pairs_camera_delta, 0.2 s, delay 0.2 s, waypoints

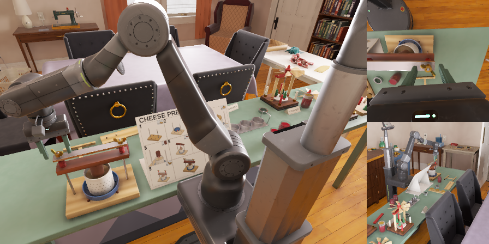R -411 98 710, -1 83 56, -89 25 -39, 56. Base. Camera 731, 1 -83 -56

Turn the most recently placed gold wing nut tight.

rotation rx=+0.3 ry=-20.3 rz=-13.9 | base forward=+0 left=+0 turn_left=+0.0
